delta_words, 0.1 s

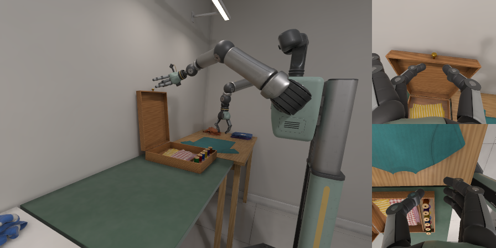R 288 252 1321, 0 100 0, 92 0 -39, 40, tips 0 -29 145, 23 28 147, 0 28 146, -23 28 147. L -166 -52 1257, -84 42 35, 39 0 92, 34, tips 0 27 145, 23 -102 129, 0 -25 146, -23 -103 129. Base. Camera 437, 1 16 99, 100 -5 0

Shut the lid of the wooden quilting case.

R right 0 tipaway 0 open 1t500500500i500500500m500500500r500499500 L left 11 down 4 away 5 tipaway 0 close 12t500493499i500504503m500509498r500504503 B500500500
